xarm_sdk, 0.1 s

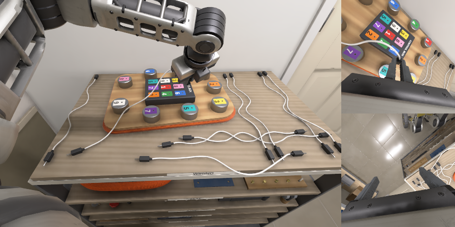R 343 -381 292, 0 0 -100, 0 100 0, 110. L 527 177 162, 49 31 -82, 77 -60 23, 12. Base. Head 26 43. Camera 114 36 422, 65 32 -69, 44 -90 0
right.set_servo_cartesian([342.7, -380.8, 292.2, 180.0, 0.0, 179.9])
right.set_gripper_position(850)
left.set_servo_cartesian([527.1, 176.7, 161.8, 164.1, -31.7, 60.5])
left.set_gripper_position(91)
base.move(0.0, 0.0, 0.0)
head.move(26.0, 43.5)

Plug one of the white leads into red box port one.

right.set_servo_cartesian([342.6, -380.9, 292.0, 180.0, 0.0, 180.0])
left.set_servo_cartesian([549.5, 204.0, 156.9, 174.4, -41.5, 49.3])
left.set_gripper_position(3)
base.move(-0.1, 0.0, 0.0)
